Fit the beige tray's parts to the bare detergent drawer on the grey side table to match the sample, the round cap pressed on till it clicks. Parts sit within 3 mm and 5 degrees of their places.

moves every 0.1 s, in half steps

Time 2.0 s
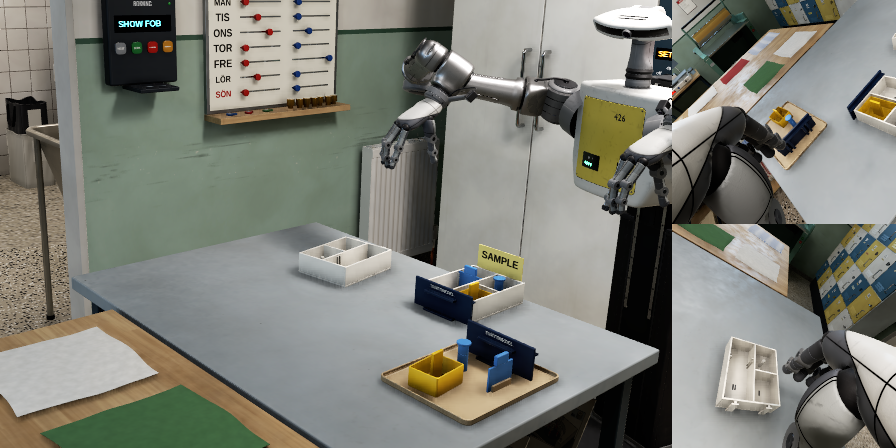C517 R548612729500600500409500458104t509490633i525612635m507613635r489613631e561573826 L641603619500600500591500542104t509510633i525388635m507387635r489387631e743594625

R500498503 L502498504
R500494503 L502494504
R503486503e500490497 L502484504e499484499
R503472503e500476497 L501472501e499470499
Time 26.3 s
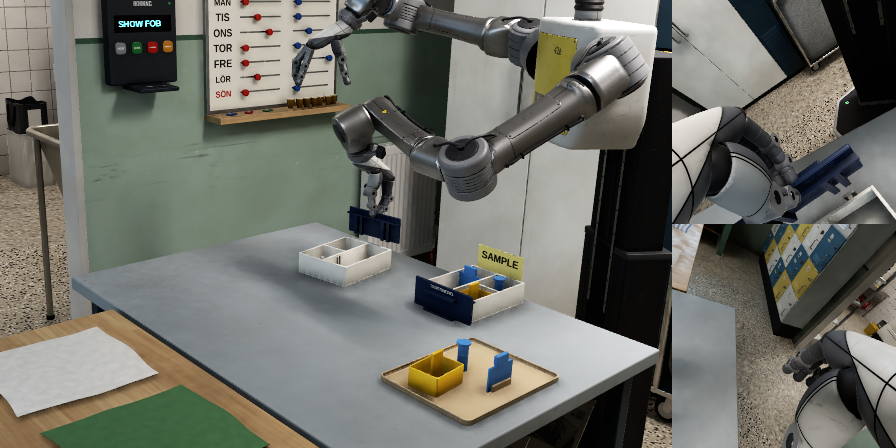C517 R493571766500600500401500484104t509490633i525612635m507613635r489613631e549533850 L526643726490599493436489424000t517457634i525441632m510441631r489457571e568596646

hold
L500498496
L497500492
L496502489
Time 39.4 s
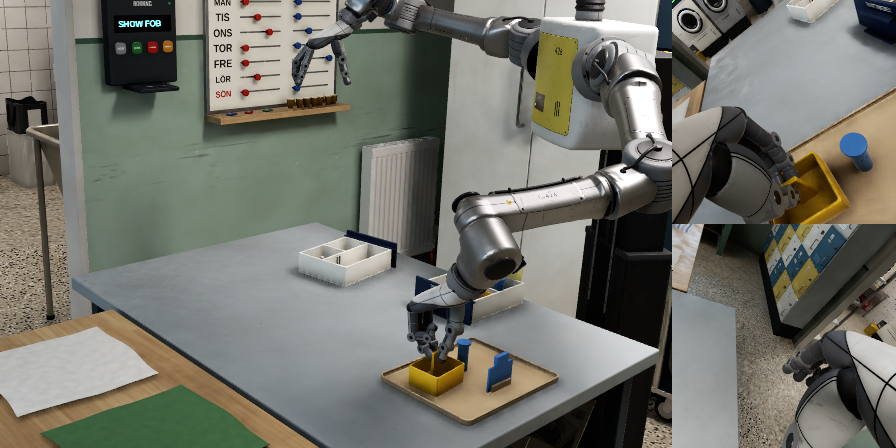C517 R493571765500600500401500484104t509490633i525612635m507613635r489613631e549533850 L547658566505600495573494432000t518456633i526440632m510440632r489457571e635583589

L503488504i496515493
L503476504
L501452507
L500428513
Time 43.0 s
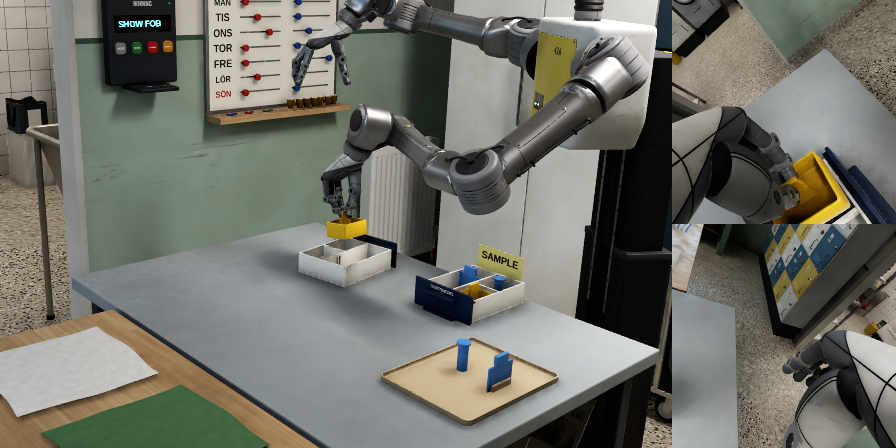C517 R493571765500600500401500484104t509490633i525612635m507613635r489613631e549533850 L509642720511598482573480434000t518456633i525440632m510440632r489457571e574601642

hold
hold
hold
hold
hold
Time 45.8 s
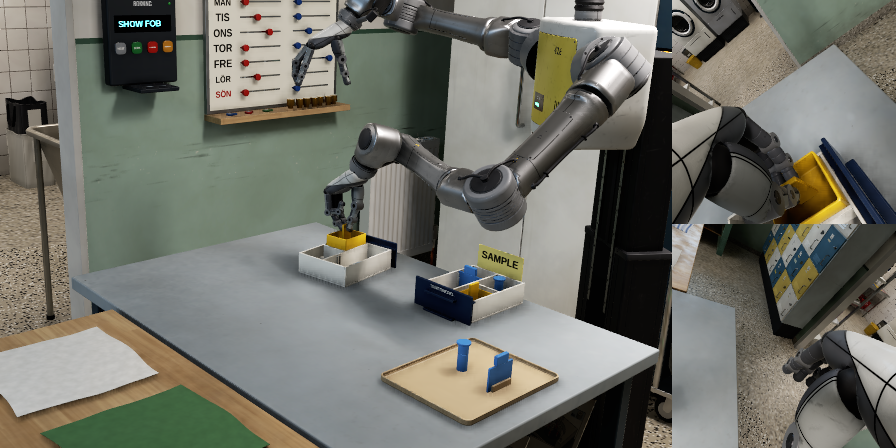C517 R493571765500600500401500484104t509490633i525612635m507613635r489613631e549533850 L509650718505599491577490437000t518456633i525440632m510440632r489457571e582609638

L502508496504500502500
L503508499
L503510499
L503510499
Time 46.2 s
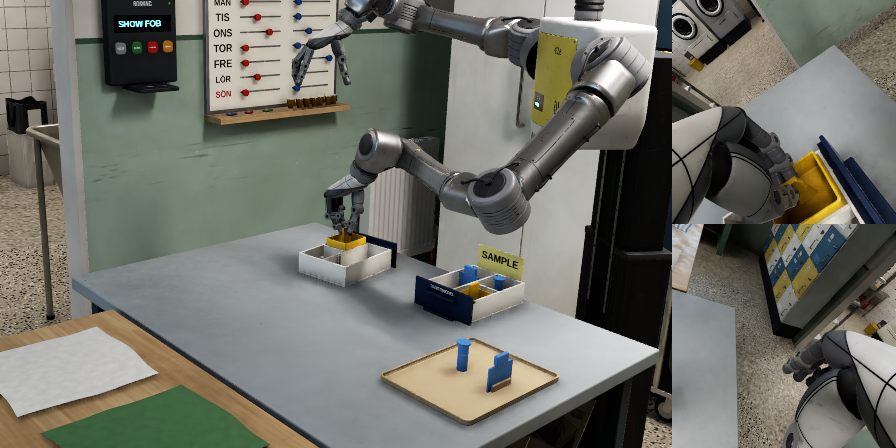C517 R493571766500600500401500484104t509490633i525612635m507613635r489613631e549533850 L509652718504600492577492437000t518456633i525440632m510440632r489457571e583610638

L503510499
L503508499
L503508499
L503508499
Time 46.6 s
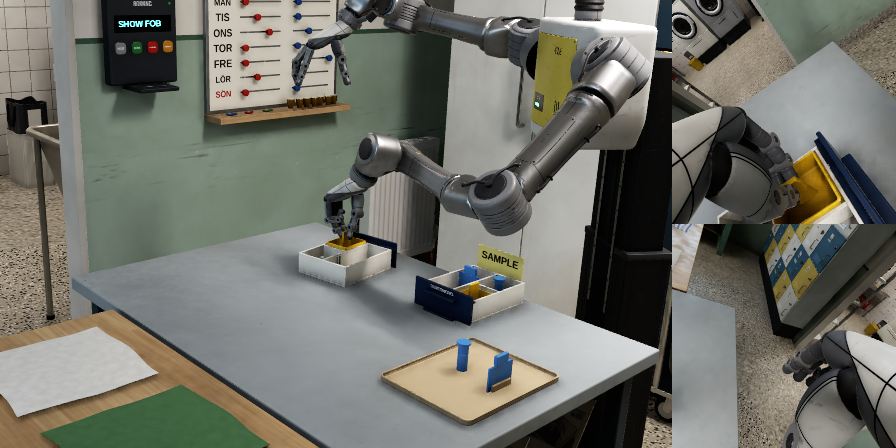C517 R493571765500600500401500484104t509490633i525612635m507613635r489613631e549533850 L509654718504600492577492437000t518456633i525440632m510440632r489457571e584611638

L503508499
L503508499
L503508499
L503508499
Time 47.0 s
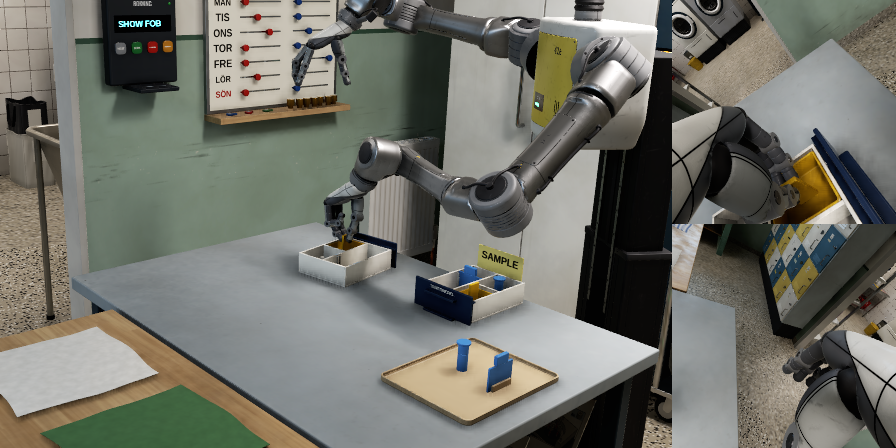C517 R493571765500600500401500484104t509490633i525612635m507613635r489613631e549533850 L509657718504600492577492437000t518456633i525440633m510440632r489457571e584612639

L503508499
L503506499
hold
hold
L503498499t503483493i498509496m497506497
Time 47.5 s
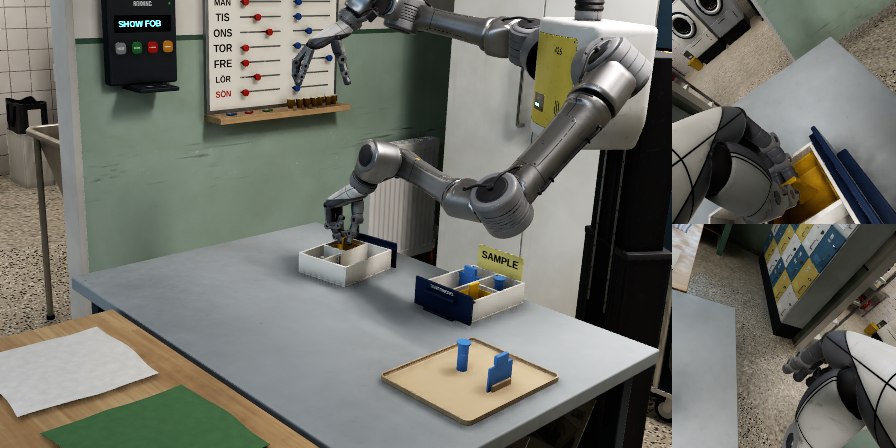C517 R493571765500600500401500484104t509490633i525612635m507613635r489613631e549533850 L509658718504600492577492437000t518456633i525440632m510440632r489457571e585612639

Lt500498500i500501500m500501500
L503494499t500501500i500499500m501500500
L504492497m501500500
L504486497t500500499i500499499m500499499
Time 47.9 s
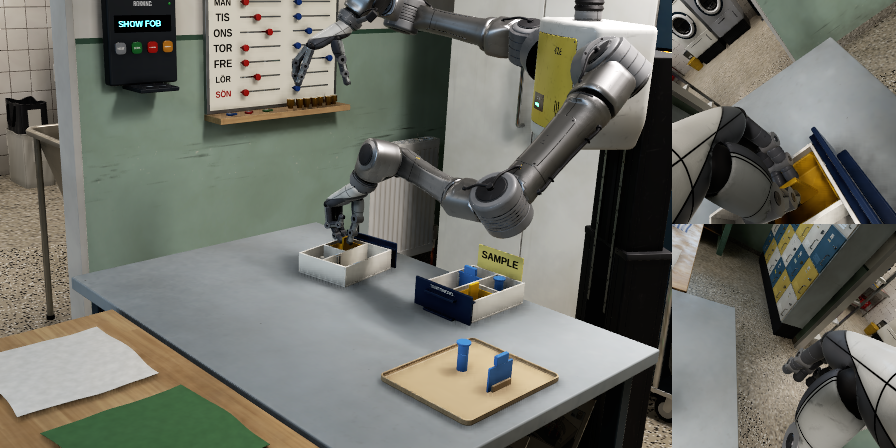C517 R493571765500600500401500484104t509490633i525612635m507613635r489613631e549533850 L509657718504600492577492437004t517458634i525438633m510438633r489457571e584612639

L503478499t500500499i500499500
L504456497t499503499i500496500m501496499
L505434489t498513500i500489502m500490502
L514422469t498514500i501487502m500490502
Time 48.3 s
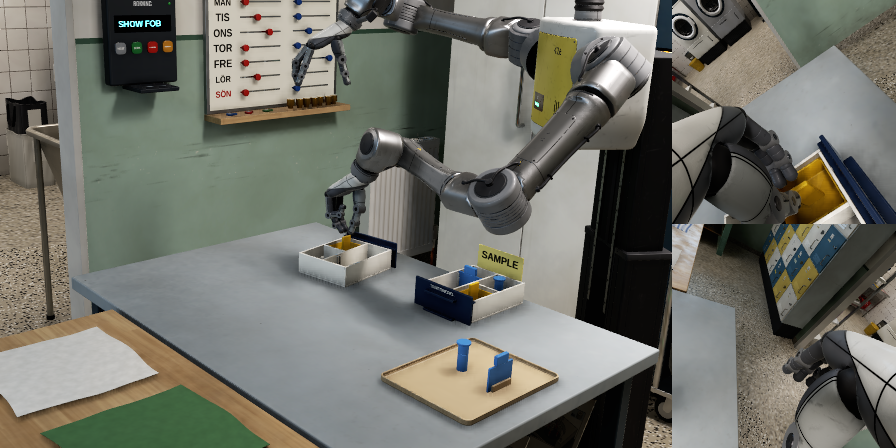C517 R493571766500600500401500484104t509490633i525612635m507613635r489613631e549533850 L510649717504600492577492437013t516462633i525433633m510433632r489457571e583609637

L525424446500502500500t498510501i500490502m498493502
L536440424i500496501m498498501
L542462407501504498500m497499501
L547482398i500501500
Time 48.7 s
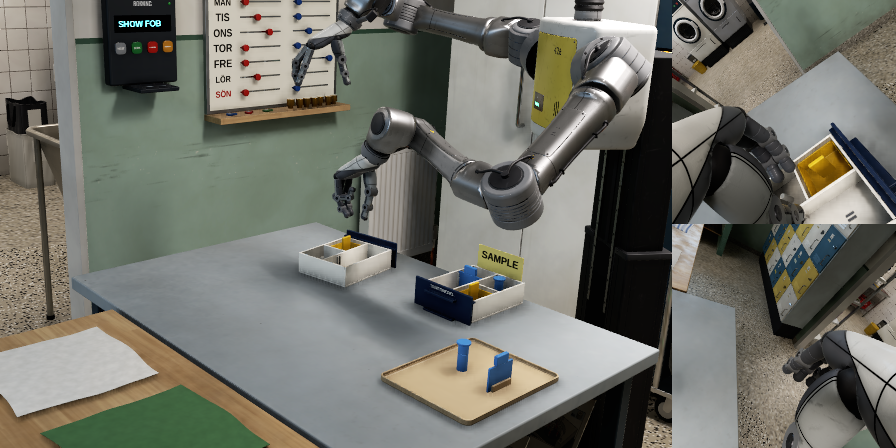C517 R493571765500600500401500484104t509490633i525612635m507613635r489613631e549533850 L516637703503600492576493436031t515473634i526424635m508427635r489457571e588603623

L548494396501504498500i500502500
L548500396i500502500
L548500396501504498500
L548500396
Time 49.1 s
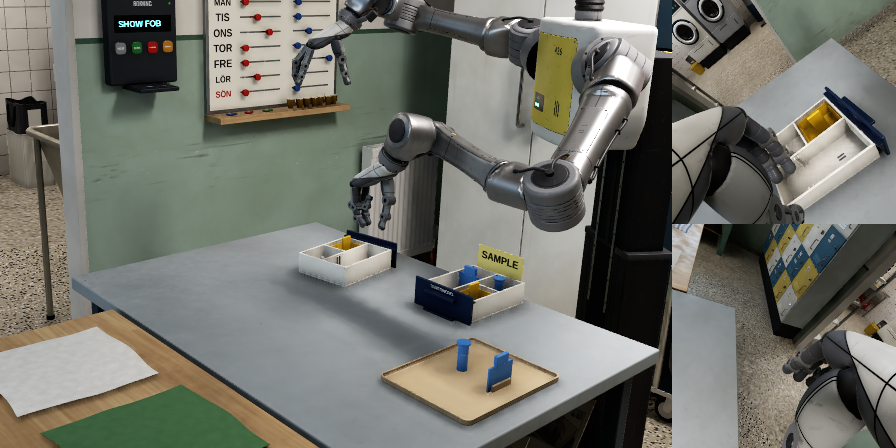C517 R493571765500600500401500484104t509490633i525612635m507613635r489613631e549533850 L525636682503600493575493434030t515473634i526426635m507426635r489457571e603597607

L547498398501502498500
L546498400501502498500
L546498400499504497500
L546500400498504499500
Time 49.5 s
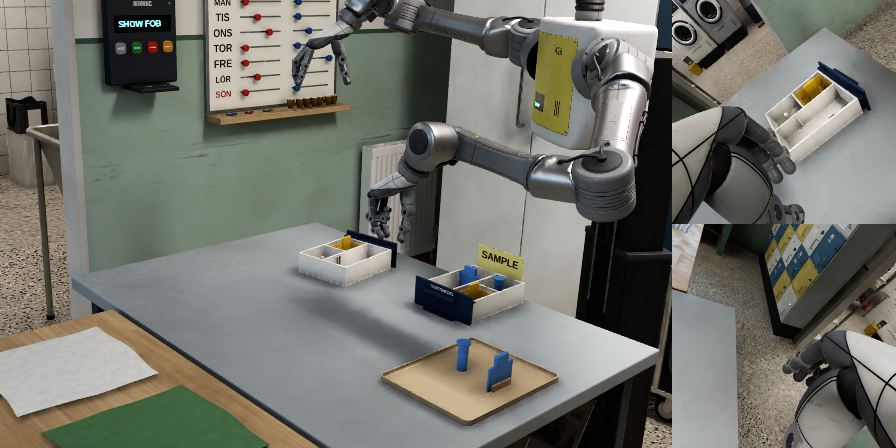C517 R493571765500600500401500484104t509490633i525612635m507613635r489613631e549533850 L534636661504600494573493432030t515473634i526426635m507426635r489457571e620588594

L546498400500504500500
L547498398
L547498398501502498500
L548500401
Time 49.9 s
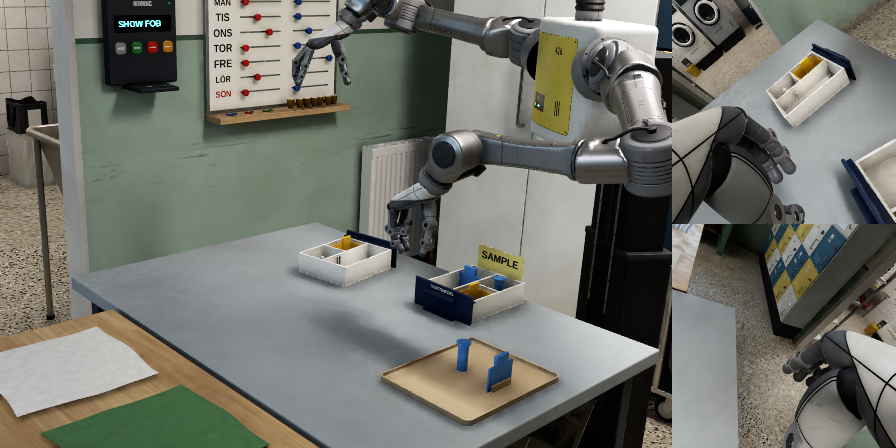C517 R493571765500600500401500484104t509490633i525612635m507613635r489613631e549533850 L543636639504600494572493431030t515473634i526426635m507426635r489457571e636574586

L548498401499504497500
L545498402
L546498400500504500500
L546498400
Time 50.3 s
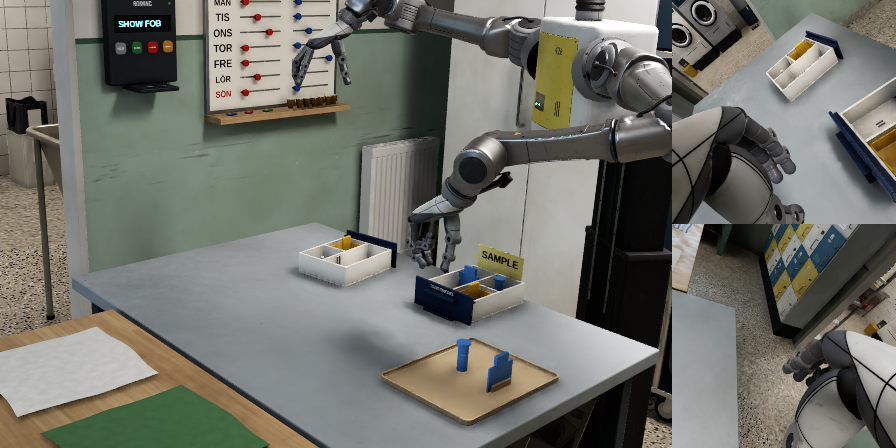C517 R493571765500600500401500484104t509490633i525612635m507613635r489613631e549533850 L552636618504600494570493429030t515473634i526426635m507426635r489457571e648559583

L546498400501502498500
L547498403501504498500
L547498403e518468500
L547502403498504499500e513480500
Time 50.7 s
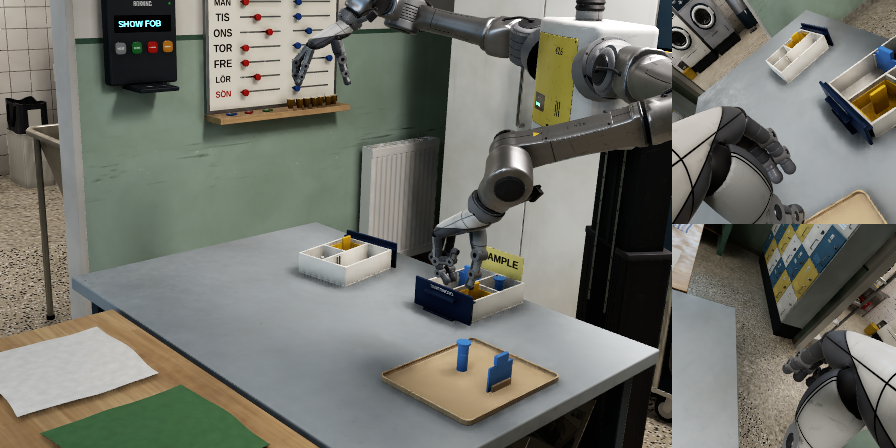C517 R493571765500600500401500484104t509490633i525612635m507613635r489613631e549533850 L560636598504600495568494427030t515473634i526426635m507426635r489457571e654550583

L546508400e509496500
L546524404499504497500
L544534408
L541542413501504498500
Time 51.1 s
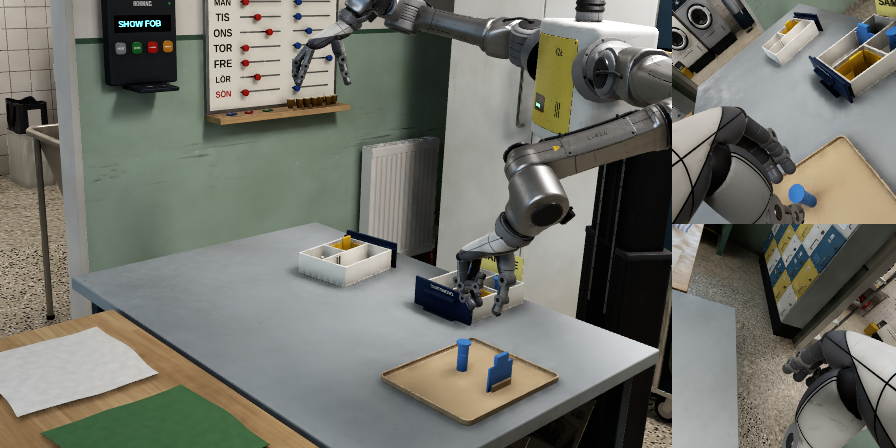C517 R493571765500600500401500484104t509490633i525612635m507613635r489613631e549534850 L569641577504600495567493426030t515473634i526426635m507426635r489457571e656552583

L538542425
L525530450498502499500
L513516475
L506504492
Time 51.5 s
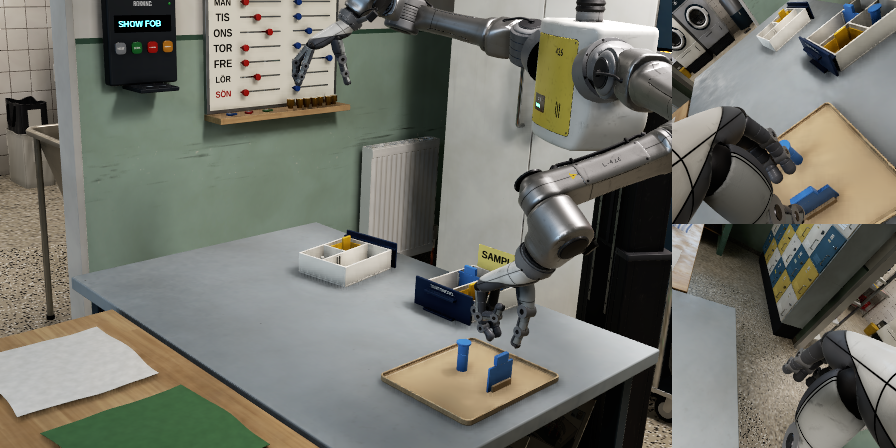C517 R493571765500600500401500484104t509490633i525612635m507613635r489613631e549534850 L574648565504600495566494425030t515473634i526426635m507426635r489457571e656559583

hold
hold
hold
hold
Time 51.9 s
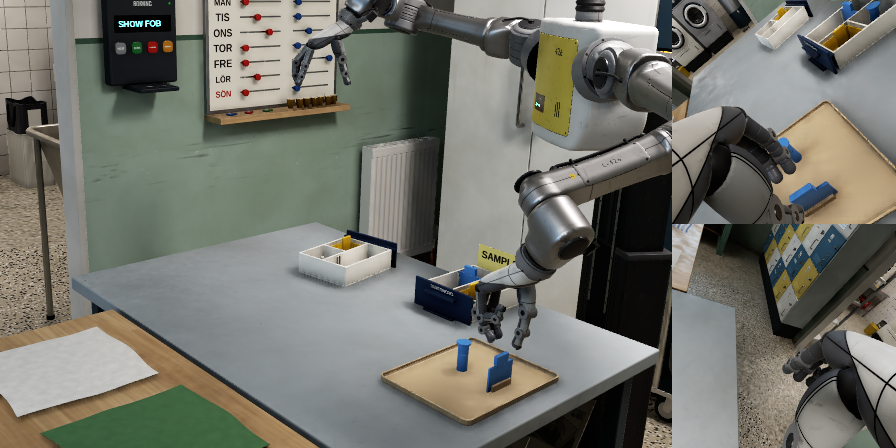C517 R493571765500600500401500484104t509490633i525612635m507613635r489613631e549534850 L574648565505600495565493425030t515473634i526426635m507426635r489457571e656559583

hold
L502498505
L501496507
L501496507
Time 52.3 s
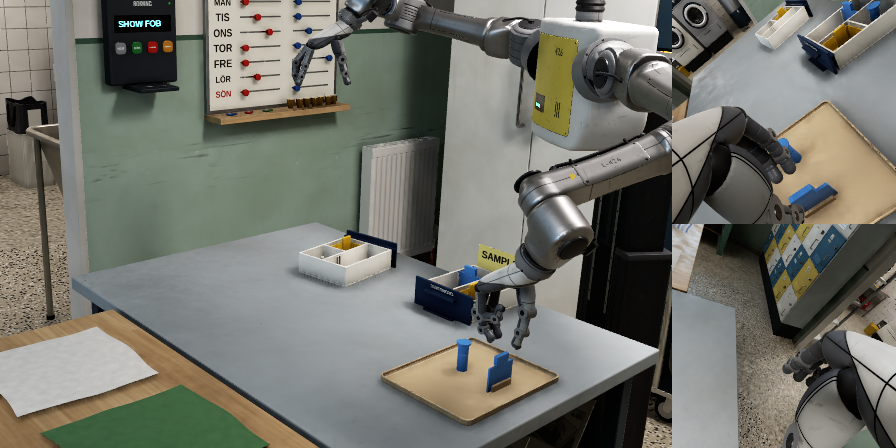C517 R493571765500600500401500484104t509490633i525612635m507613635r489613631e549534850 L574648565505600495565493425030t515473634i526426635m507426635r489457571e656559583

hold
hold
L502500501
L501506503
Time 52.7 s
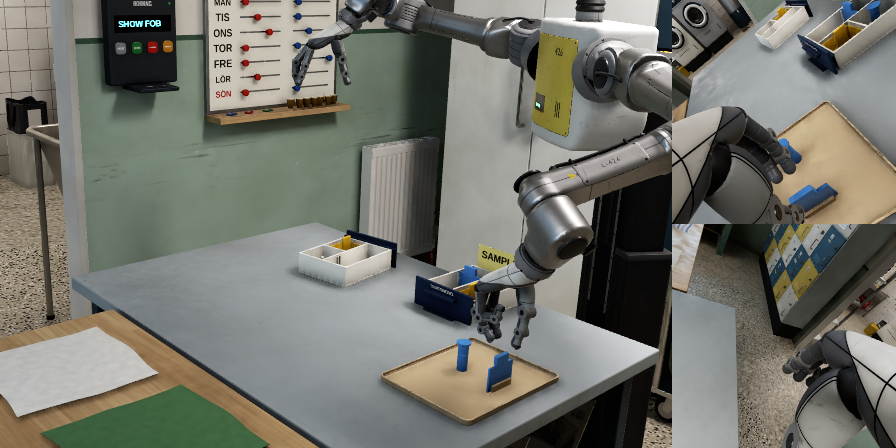C517 R493571765500600500401500484104t509490633i525612635m507613635r489613631e549534850 L574648565505600495565493425030t515473634i526426635m507426635r489457571e656559583

L501518503
L501528503
L502534501
L501532503
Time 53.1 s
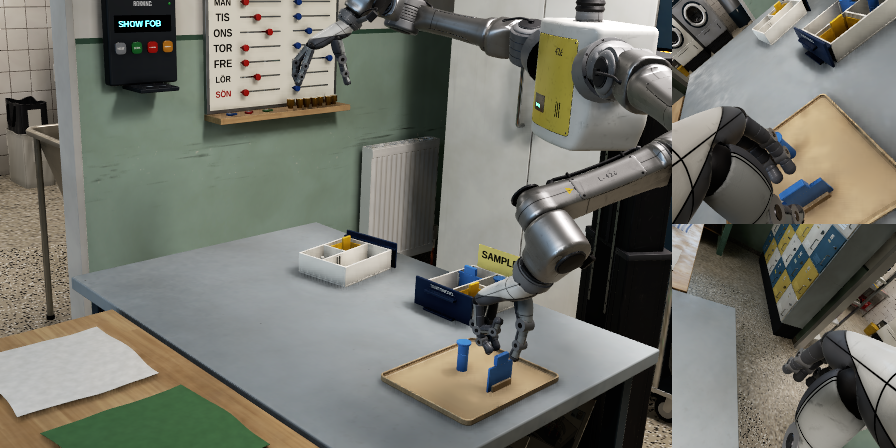C517 R493571765500600500401500484104t509490633i525612635m507613635r489613631e549534850 L574655565505600495565493425030t515473634i526426635m507426635r489457571e655564583

L501522503e486518502
L501510503
L501502503
hold
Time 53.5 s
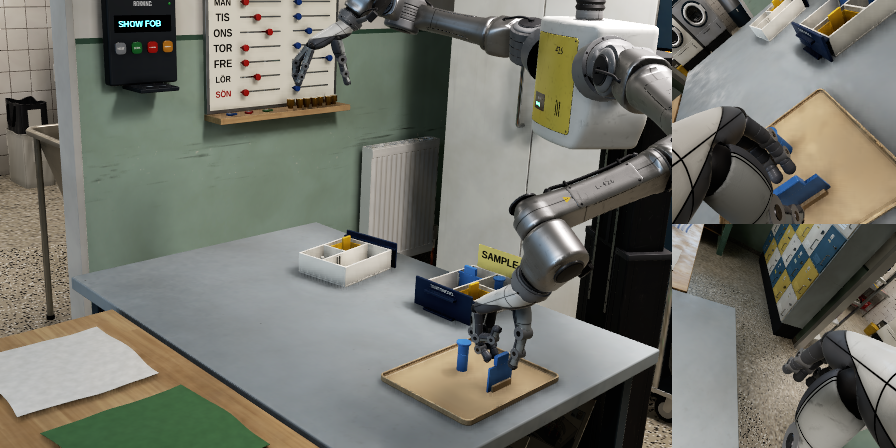C517 R493571765500600500401500484104t509490633i525612635m507613635r489613631e549533850 L574657565505600495565493425030t515473634i526426635m507426635r489457571e654566584

hold
hold
Lt503483500i501509501m500510501
Lt505474495i499517494m500514496
Lt505474494i498517494m499515495
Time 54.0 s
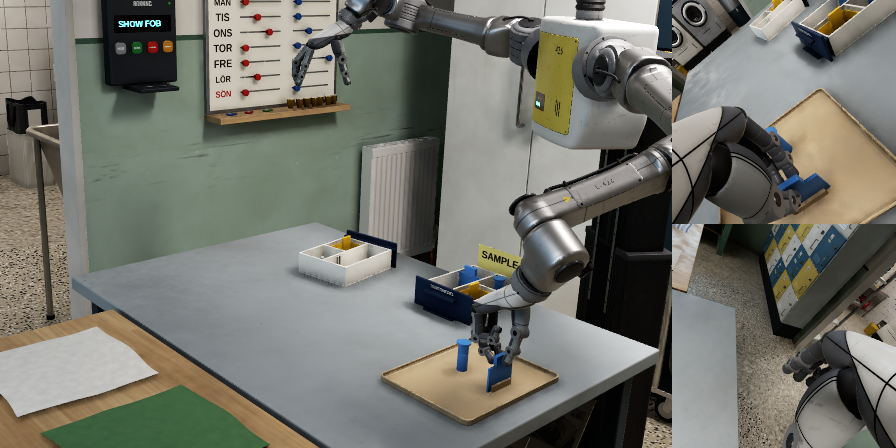C517 R493571765500600500401500484104t509490633i525612635m507613635r489613631e549533850 L574657565505600495565493425004t517457633i526437633m507436634r489457571e654566584

Li497517493m499515493
Lt505475490i497516492m499515492
Lt507466484i497516492m499515491
Lt508464481
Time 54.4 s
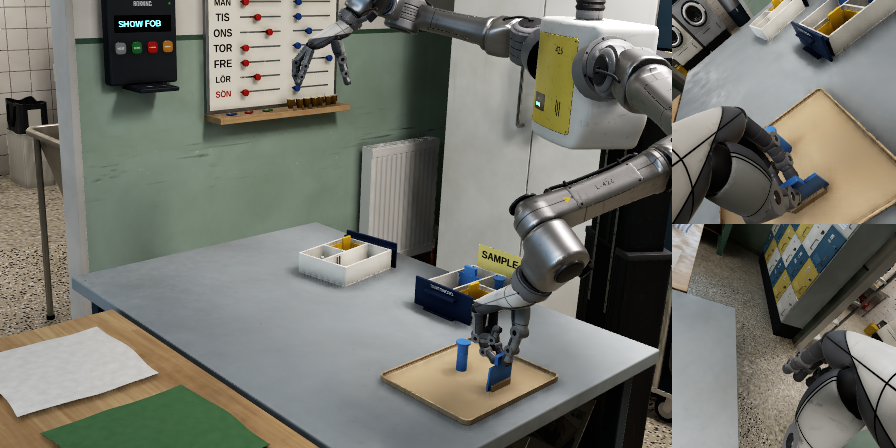C517 R493571765500600500401500484104t509490633i525612635m507613635r489613631e549533850 L574657565505600495565493425002t517457634i525438632m505439633r489457571e654566584

Lm500514491
Li497516492
Lt507467482i497517492
hold
hold
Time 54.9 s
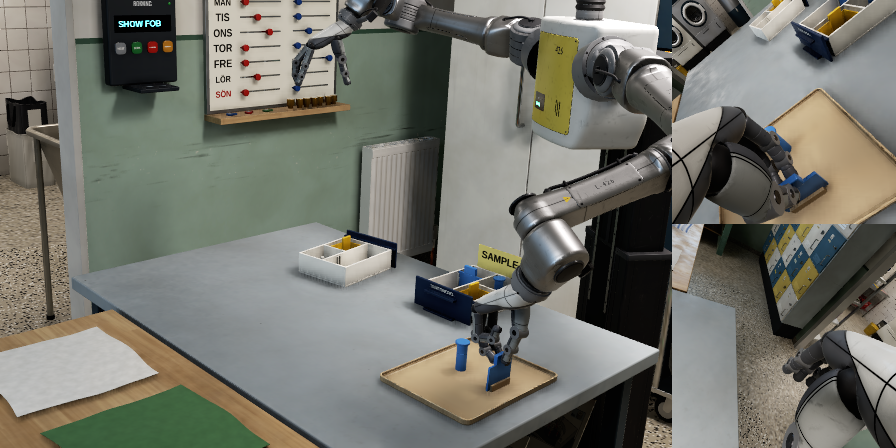C517 R493571765500600500401500484104t509490633i525612635m507613635r489613631e549533850 L574657565505600495565493425002t518455633i525437633m506438633r489457571e654566584

L501490503
L501478503
L502452505
L498430513500502500500
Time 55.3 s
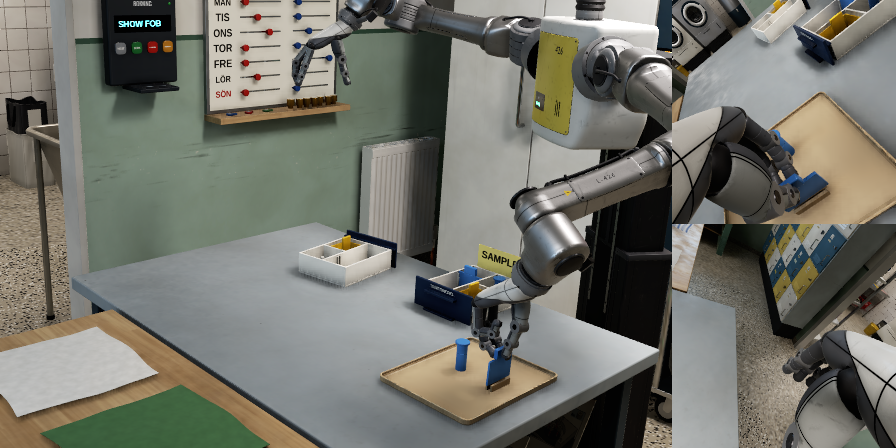C517 R493571765500600500401500484104t509490633i525612635m507613635r489613631e549533850 L574653565505600495565493425002t518455633i526437633m506438633r489457571e655563583

L486414533500510500500
L475414554503516499500
L467418571501522498500
L461424581501526498500
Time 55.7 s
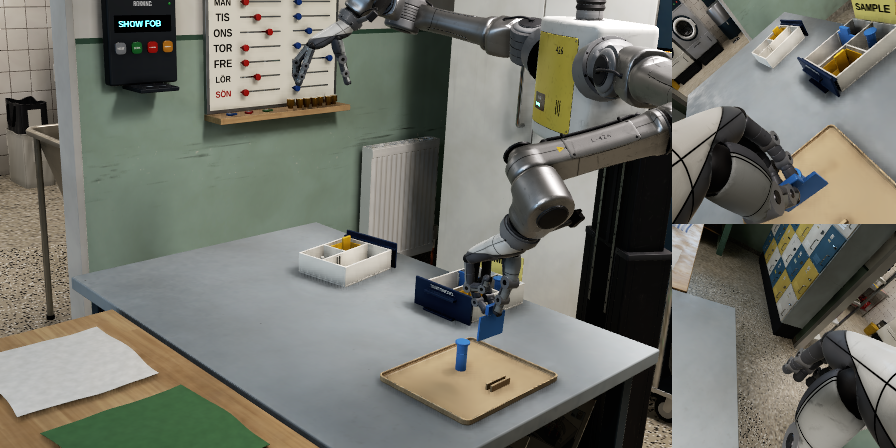C517 R493571765500600500401500484104t509490633i525612635m507613635r489613631e549533850 L569636575505600494557492419002t518455633i525437633m506438633r489457571e655552583

L456436588501528498500e468490497
L452452595503530499500
L452472599503532499500
L451488603502534496500
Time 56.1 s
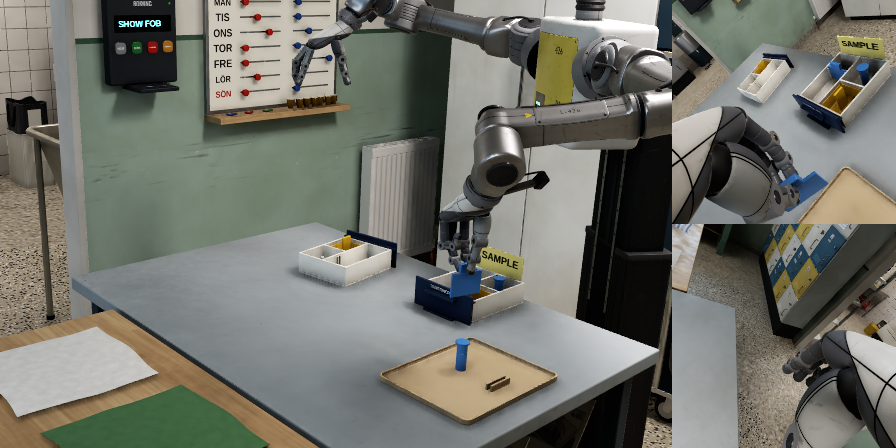C517 R493571765500600500401500484104t509490633i525612635m507613635r489613631e549533850 L560627594505600493539492408002t518455633i525437633m506438633r489457571e648553582

L449496602502534496500
L448498604501532498500
L450498605501532498500
L450496604501532498500
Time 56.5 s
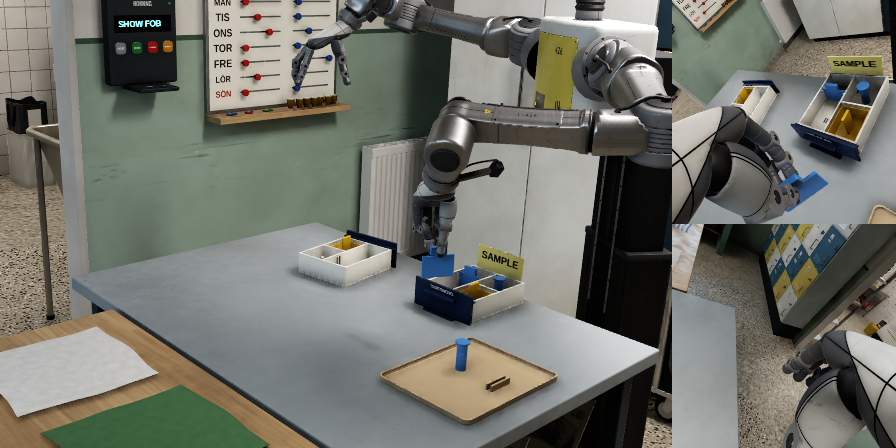C517 R493571765500600500401500484104t509490633i525612635m507613635r489613631e549533850 L549626614505600493516492402002t518455633i525437633m506438633r489457571e633565584

L449496602501532498500
L449498602500532500500e401540533
L451498603500532500500e397534540
L450498605501532498500
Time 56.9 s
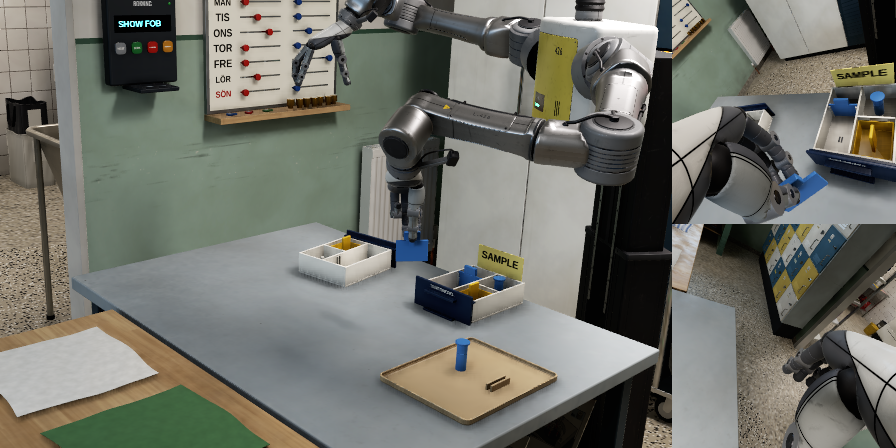C517 R493571765500600500401500484104t509490633i525612635m507613635r489613631e549533850 L538626635505599491492492401002t518455633i525437633m506438633r489457571e614573591

L451498603501532498500
L451498603500534500500
L449498602498532499500
L451502603498532499500
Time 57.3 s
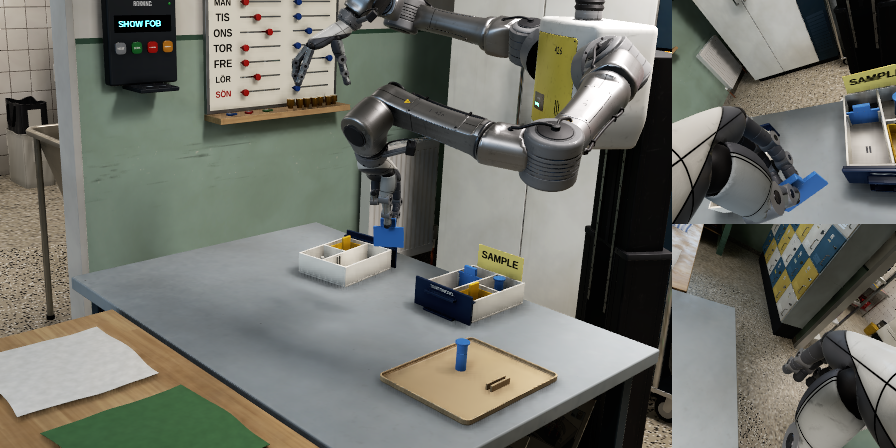C517 R493571765500600500401500484104t509490633i525612635m507613635r489613631e549533850 L528626656504599490469492405002t518455633i525437633m506438633r489457571e593579603

L451514601498532499500
L452528599500532500500
L454542596500530500500
L457550590498530499500
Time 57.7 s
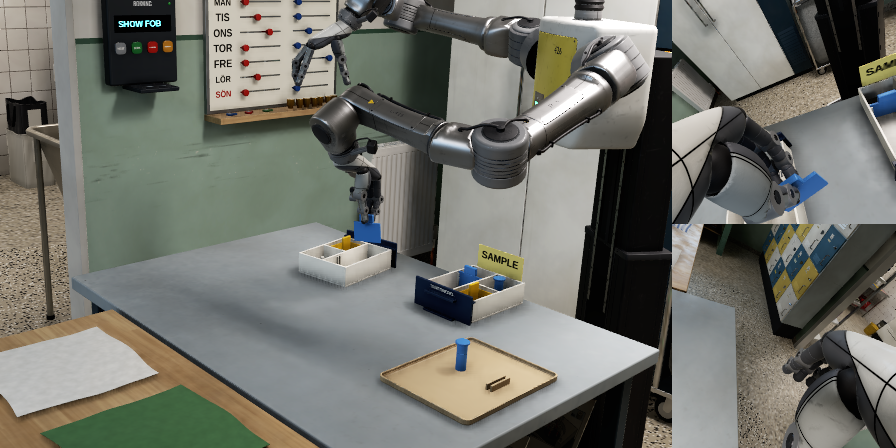C517 R493571765500600500401500484104t509490633i525612635m507613635r489613631e549533850 L517632677503599488448492415002t518455633i525437633m506438633r489457571e576583622

L460550585498528499500
L463546578497526501500
L475532554499518502500
L487516529499510502500
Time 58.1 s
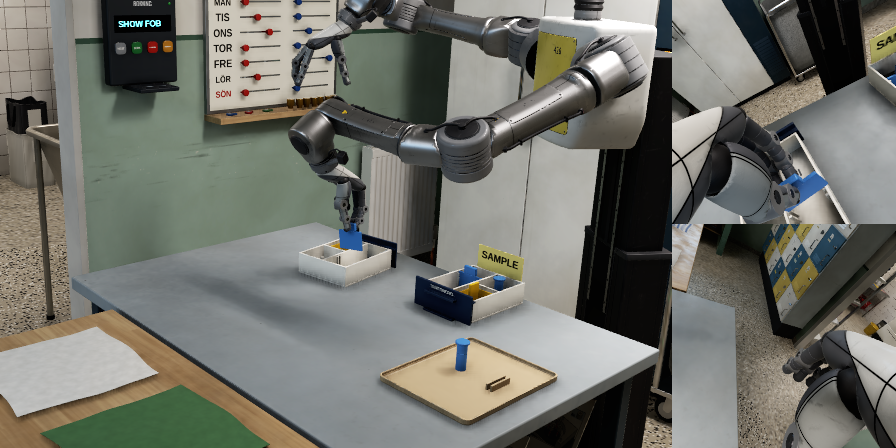C517 R492571766500600500401500484104t509490633i525612635m507613635r489613631e549533850 L510642693502599486434491426002t518455633i525437633m506438633r489457571e565585641

L496506507
L501502498
L504502497
hold
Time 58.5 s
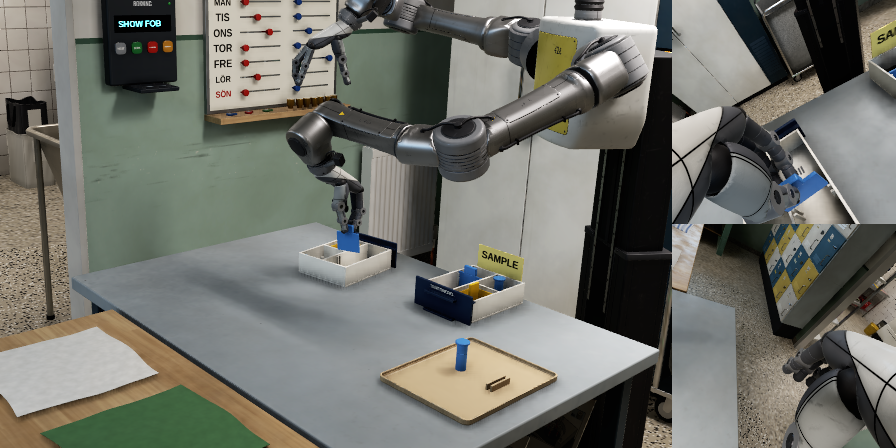C517 R493571765500600500401500484104t509490633i525612635m507613635r489613631e549533850 L509643694502599486433491427002t518455633i525437633m506438633r489457571e564585643

hold
hold
hold
hold
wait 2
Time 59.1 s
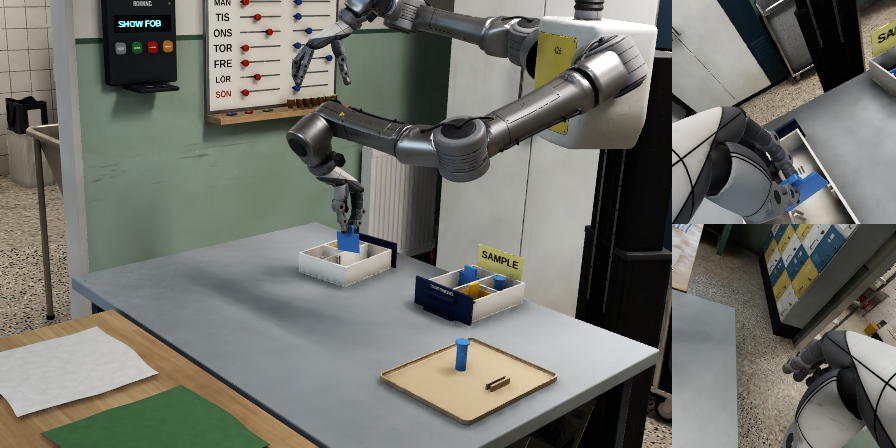C517 R493571765500600500401500484104t509490633i525612635m507613635r489613631e549533850 L509643694502599486433491427002t518455633i525437633m506438633r489457571e564585643

L504498496
hold
hold
hold
L504500500
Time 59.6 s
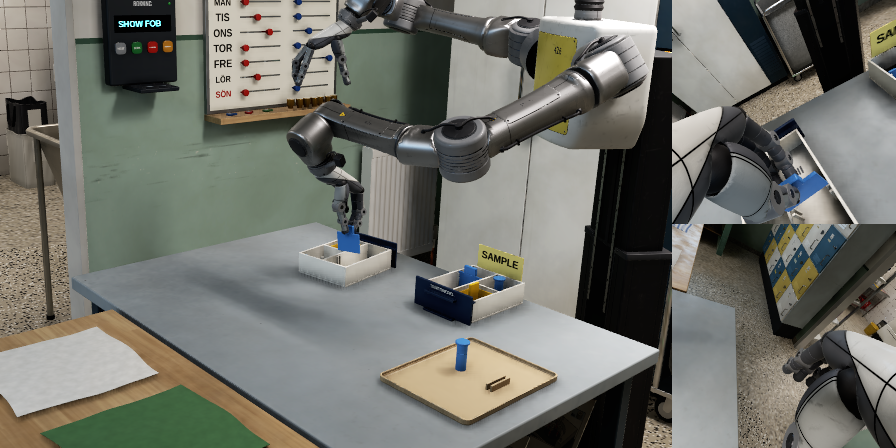C517 R493571765500600500401500484104t509490633i525612635m507613635r489613631e549533850 L509643694502599486433491427002t518455633i525437633m506438633r489457571e564585642

L504504500
L506506501497502501500
L504506502
L504506502
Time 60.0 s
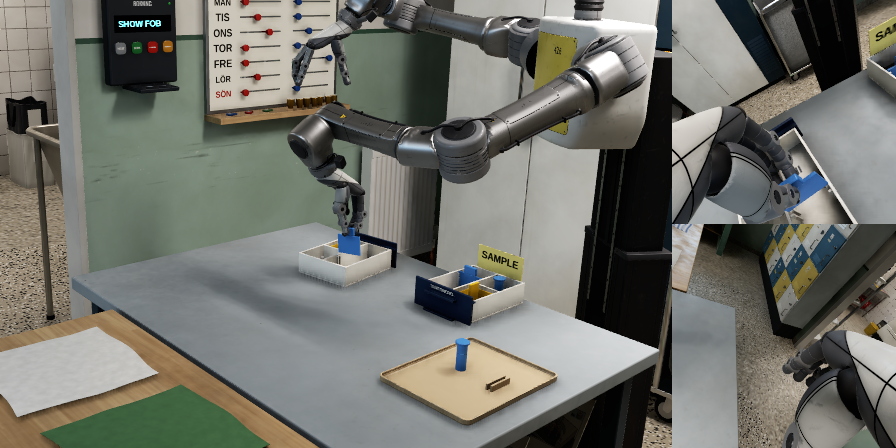C517 R493571765500600500401500484104t509490633i525612635m507613635r489613631e549533850 L509645694501599485432490427002t518455633i525437633m506438633r489457571e564586643

L503508499
L503510499
L503510499
L502510501
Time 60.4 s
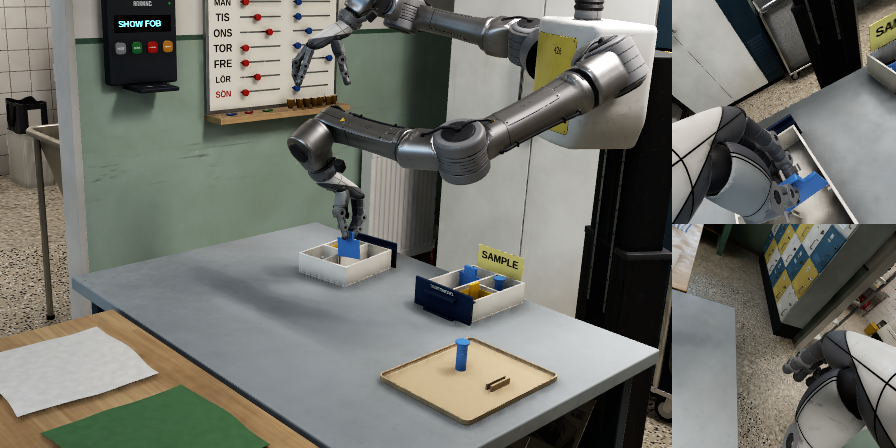C517 R493571765500600500401500484104t509490633i525612635m507613635r489613631e549533850 L509647694501599485432490427002t518455633i525437633m506438633r489457571e564587644

L503508499
L503506499
L506506496501500503500
L506508496503500504500
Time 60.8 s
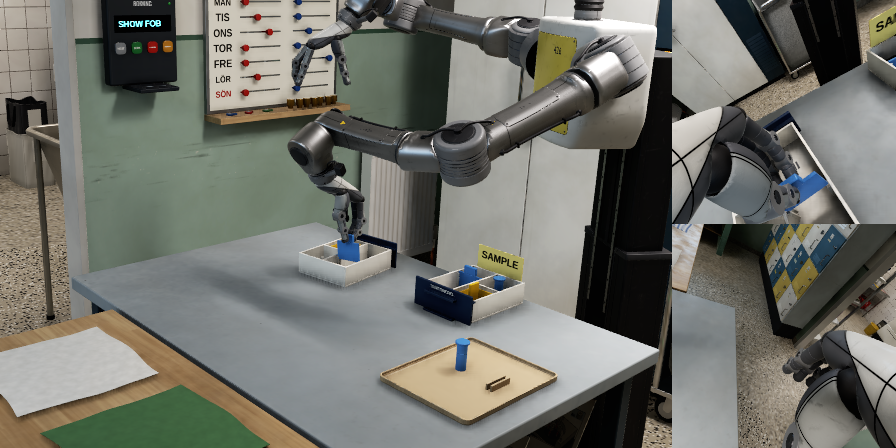C517 R493571766500600500401500484104t509490633i525612635m507613635r489613631e549533850 L510649694500599485432489427002t518455633i525437633m506438633r489457571e565588644

L508508493505500507500e507504486
L508508493506500510500
L510508494508500511500
L509508496507500508500
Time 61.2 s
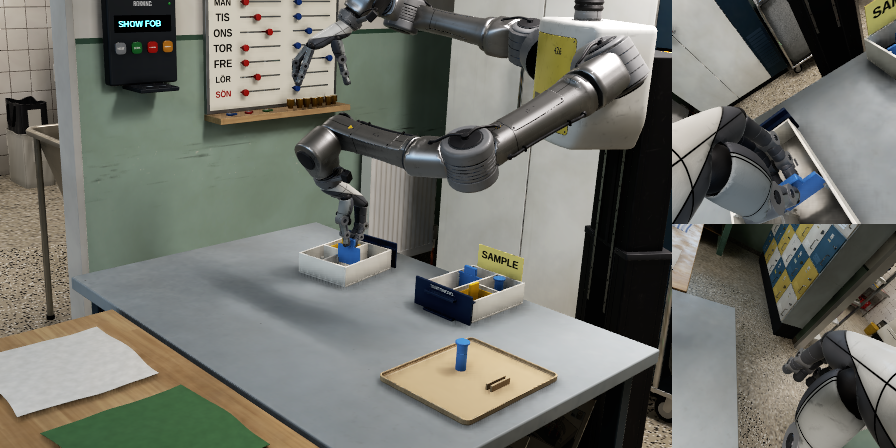C517 R493571765500600500401500484104t509490633i525612635m507613635r489613631e549533850 L510651693494599490433489427002t518455633i525437633m506438632r489457571e568590639

L506510496504500504500
L504510497
L503510499
L503508499
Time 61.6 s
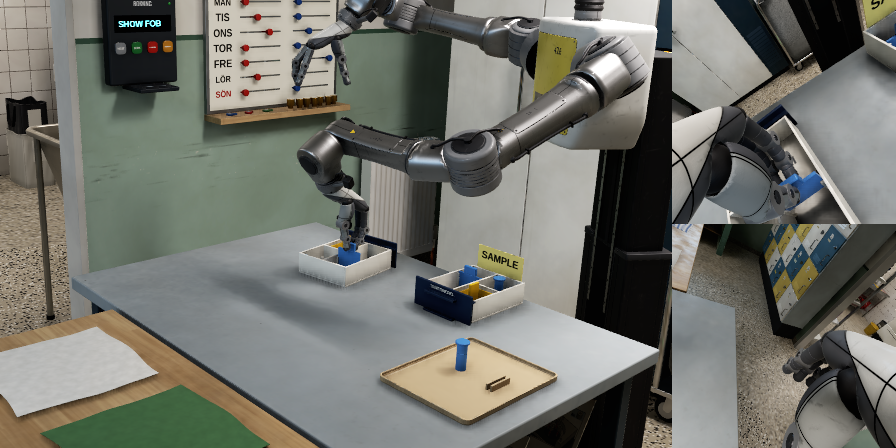C517 R493571766500600500401500484104t509490633i525612635m507613635r489613631e549533850 L510653693493599491433489427002t518455633i525437633m506438632r489457571e569591638

L503508499
L503508499
L503510499
L504510497
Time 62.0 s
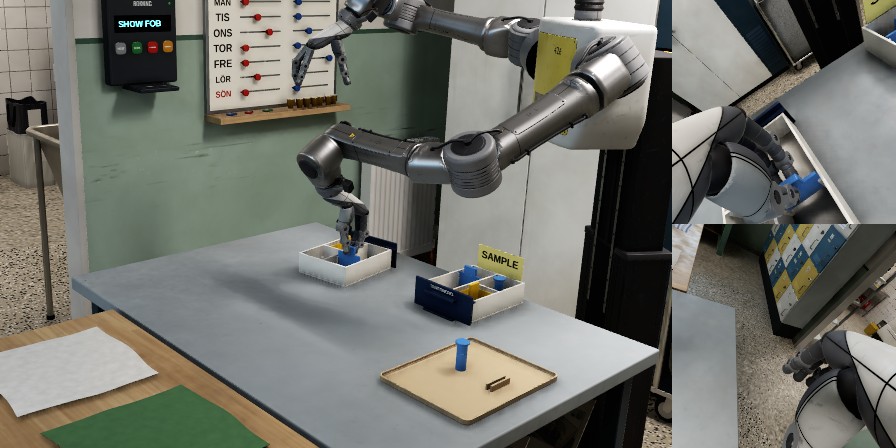C517 R493571765500600500401500484104t509490633i525612635m507613635r489613631e549533850 L510655693493599491433489427002t518455633i525437633m506438632r489457571e569592639

L504508497
L503508499
L503508499
L503506499
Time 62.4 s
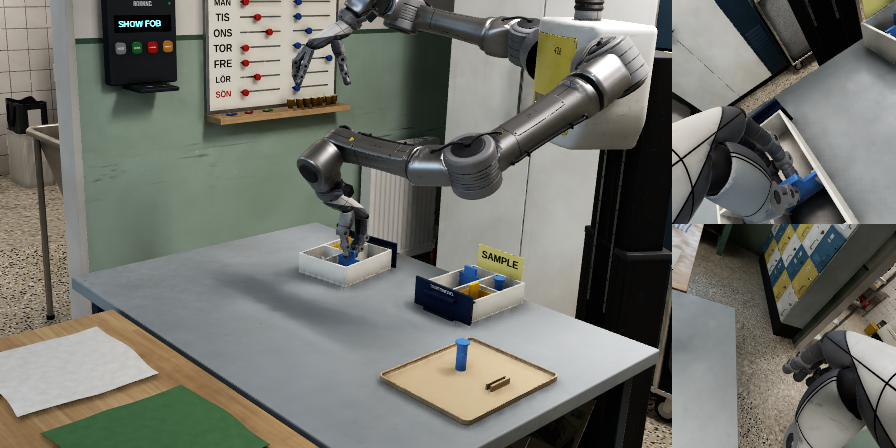C517 R493571765500600500401500484104t509490633i525612635m507613635r489613631e549533850 L511658693493599491433489427002t518455633i525437633m506438632r489457571e569593640

L503502499
hold
hold
L503498499t504479491i498511496m500509495
L503496499t501496499i500502499m500502499
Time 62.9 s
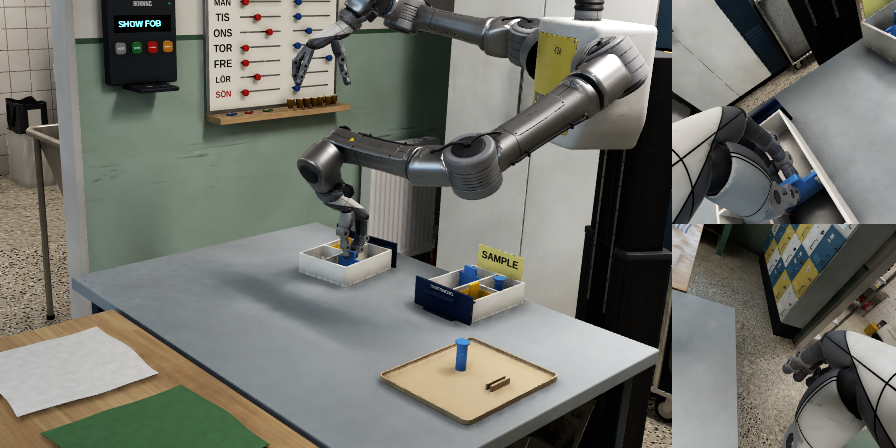C517 R493571765500600500401500484104t509490633i525612635m507613635r489613631e549533850 L511658693493599491433489427002t518456633i526437633m506437633r489457571e569593640

L503494499t500501500i500499500m500499500
L503492499
L503486499t500500499i500499500
L503478499t500500499m500499500
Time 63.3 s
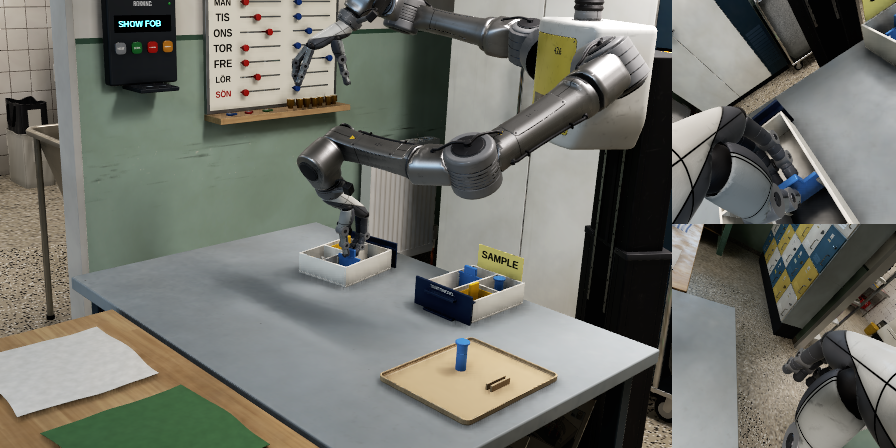C517 R493571765500600500401500484104t509490633i525612635m507613635r489613631e549533850 L511656693493599491433489427006t517458634i526435633m506436633r489457571e569593639

L504456496t500503500i500496500m500496500
L508434488t498512500i500488501m500489501
L518420469t497517501i500484502m500487502
L528424445501498498500t497516500i500484502m500487502
